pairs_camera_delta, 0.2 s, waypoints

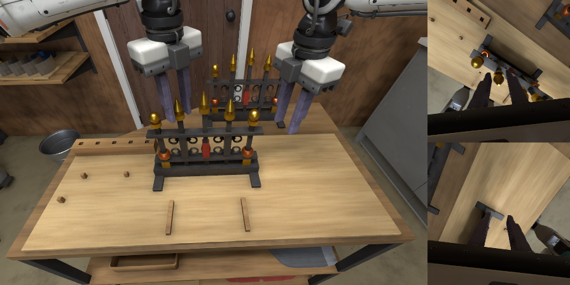R 176 -49 480, 1 69 72, 41 65 -64, 39. L -83 -71 464, 1 69 72, 72 -50 47, 35. Base. Head -3 46. Camera 531, 0 -70 -72

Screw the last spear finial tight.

R: position x=+0 y=+0 z=+0 rotation rx=+0.0 ry=-0.1 rz=-0.1 | L: position x=+0 y=+1 z=+0 rotation rx=+0.0 ry=-20.0 rz=-20.4 grip=-17 | base forward=+0 left=+0 turn_left=+0.0 | head pan=+0.2 tilt=+0.0
